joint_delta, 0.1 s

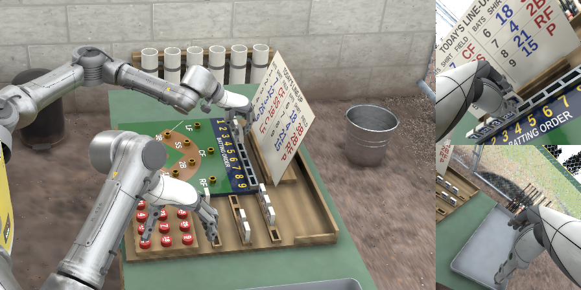R joints 82 88 -35 111 -88 97 -135, 494 -301 1190, 0 0 -100, 100 0 0, 104, tips 9 -10 133, 25 112 135, 7 113 135, -11 113 131. L joints 66 68 -63 97 50 -58 52, 782 373 955, 16 8 -98, -99 1 -16, 7, tips 16 -38 134, 25 -61 136, 7 -61 135, -11 -46 60. Torso joints 621. Base. Camera 363 -1216 2039, 18 80 -57, 98 -18 5

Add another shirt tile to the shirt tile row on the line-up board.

L494499500503486503507493t502480492i498512495m499508496r500500500 B500500500
